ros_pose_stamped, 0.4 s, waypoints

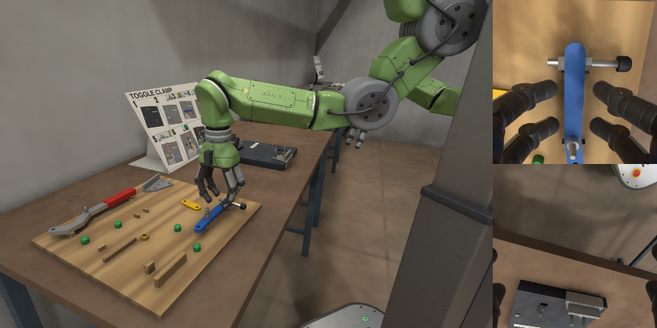R 370 -97 111, 15 31 -94, -91 42 0, 126, tips 18 -74 147, 18 74 147, -18 74 147, -18 -74 147. L 221 440 59, 0 0 -100, -79 -62 0, 29, tips 19 22 146, 18 -23 146, -18 -21 146, -18 22 147. Base. Camera -330 617 391, 84 -38 -39, -40 -91 1
right_pose: {position: {x: 0.3704, y: -0.0970, z: 0.1114}, orientation: {x: -0.531, y: 0.829, z: 0.093, w: 0.149}}
right_gripper: {position: 0.1261}
right_thumb: {thumb_x: 0.0184, thumb_y: -0.0738, thumb_z: 0.1467}
right_index: {index_x: 0.0184, index_y: 0.0736, index_z: 0.1467}
right_middle: {middle_x: -0.0184, middle_y: 0.0736, middle_z: 0.1467}
right_ring: {ring_x: -0.0184, ring_y: -0.0737, ring_z: 0.1467}
left_pose: {position: {x: 0.2212, y: 0.4403, z: 0.0586}, orientation: {x: 0.900, y: -0.436, z: 0.000, w: 0.001}}
left_gripper: {position: 0.0288}
left_thumb: {thumb_x: 0.0186, thumb_y: 0.0222, thumb_z: 0.1465}
left_index: {index_x: 0.0184, index_y: -0.0226, index_z: 0.1464}
left_middle: {middle_x: -0.0184, middle_y: -0.0214, middle_z: 0.1461}
left_ring: {ring_x: -0.0184, ring_y: 0.0218, ring_z: 0.1470}
base: {forward: 0.0000, left: 0.0000, turn_left: 0.000}

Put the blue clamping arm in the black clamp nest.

right_pose: {position: {x: 0.3702, y: -0.0973, z: 0.1114}, orientation: {x: -0.531, y: 0.829, z: 0.093, w: 0.149}}
left_pose: {position: {x: 0.2219, y: 0.4410, z: 0.0325}, orientation: {x: 0.900, y: -0.436, z: 0.000, w: 0.001}}
left_gripper: {position: 0.0285}
left_thumb: {thumb_x: 0.0186, thumb_y: 0.0220, thumb_z: 0.1464}
left_index: {index_x: 0.0184, index_y: -0.0229, index_z: 0.1463}
left_middle: {middle_x: -0.0184, middle_y: -0.0210, middle_z: 0.1461}
left_ring: {ring_x: -0.0184, ring_y: 0.0217, ring_z: 0.1470}
base: {forward: -0.0002, left: 0.0000, turn_left: 0.000}
